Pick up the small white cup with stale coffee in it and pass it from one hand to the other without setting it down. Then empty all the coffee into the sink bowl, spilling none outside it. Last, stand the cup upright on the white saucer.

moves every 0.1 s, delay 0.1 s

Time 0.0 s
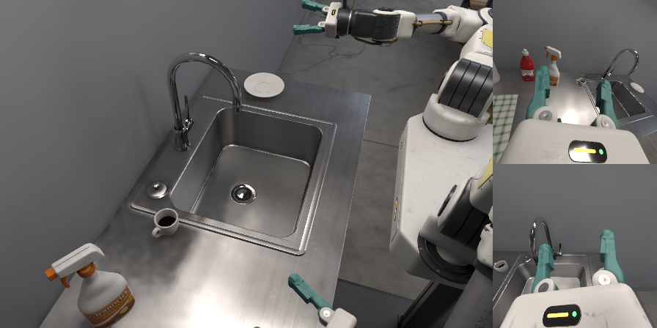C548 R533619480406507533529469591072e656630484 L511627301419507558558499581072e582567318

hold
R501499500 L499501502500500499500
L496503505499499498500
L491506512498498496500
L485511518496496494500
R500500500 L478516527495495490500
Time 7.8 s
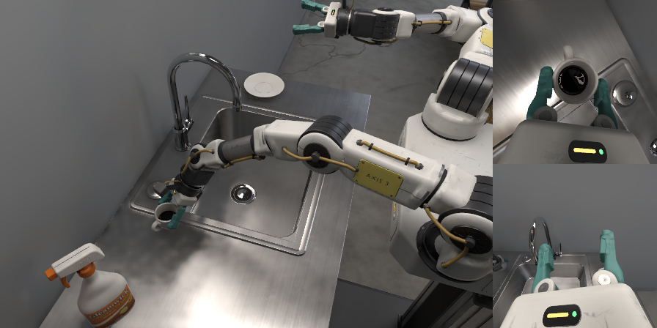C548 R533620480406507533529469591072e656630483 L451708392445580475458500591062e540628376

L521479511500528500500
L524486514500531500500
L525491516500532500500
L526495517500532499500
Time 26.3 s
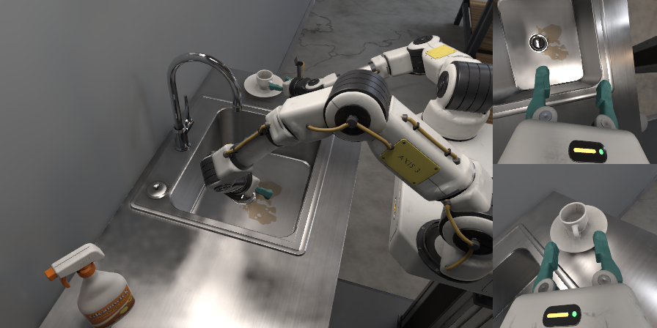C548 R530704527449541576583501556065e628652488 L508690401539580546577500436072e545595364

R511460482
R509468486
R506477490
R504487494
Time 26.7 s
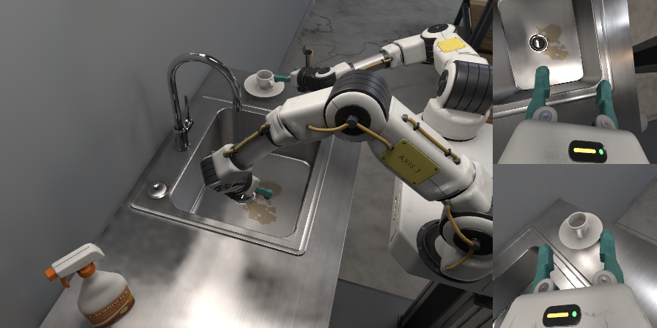C548 R534690521449541576583500556072e634644490 L508690401539580546577500436072e545595364

hold
hold
hold
hold
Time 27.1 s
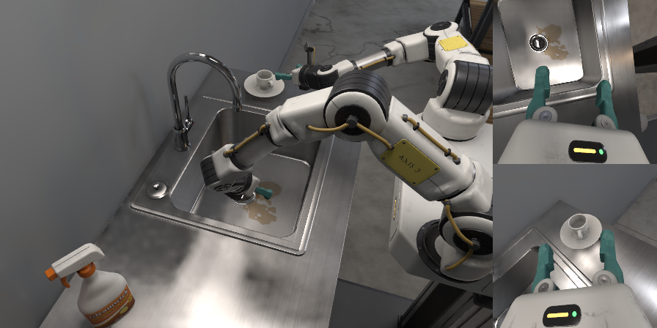C548 R535689520449541576583500556072e635642490 L508690401539580546577500436072e545595364

hold
hold
hold
hold
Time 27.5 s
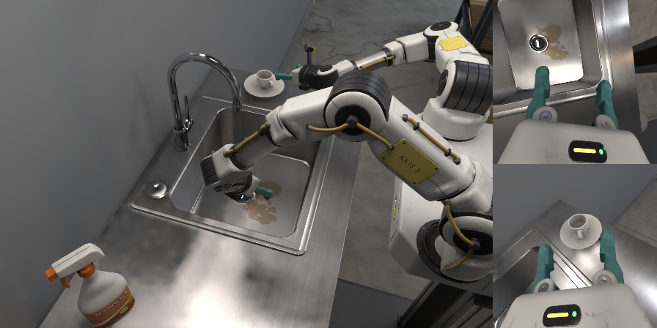C548 R535689520449541576583500556072e635642490 L508690401539580546577500436072e545595364

hold
hold
hold
hold
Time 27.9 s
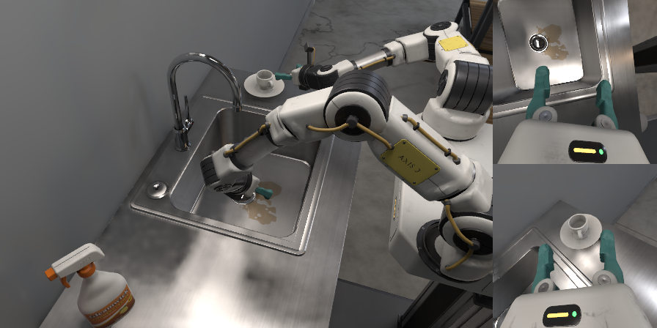C548 R535689520449541576583500556072e635642490 L508690401539580546577500436072e545595364

hold
hold
hold
hold
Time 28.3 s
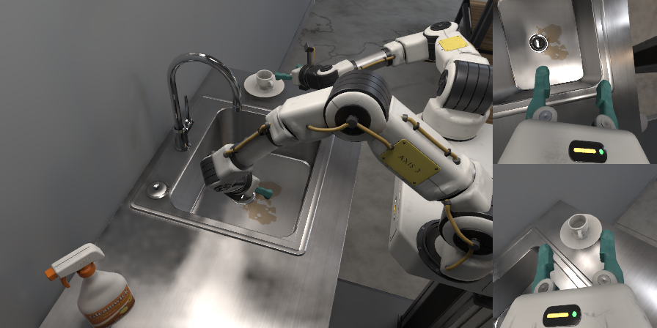C548 R535689520449541576583500556072e635642490 L508690401539580546577500436072e545595364

done
